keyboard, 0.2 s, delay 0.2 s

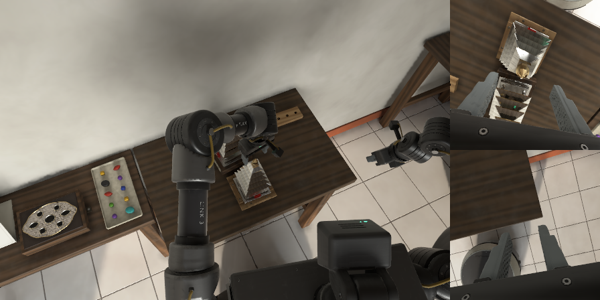R 508 1043 529, -13 93 33, 93 0 36, 36. L 86 1020 527, 1 100 1, -83 1 -55, 70. Base. Camera 2095, -1 88 47, 100 2 0

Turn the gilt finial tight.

L> a28 r4 s5 i2 q12 l3
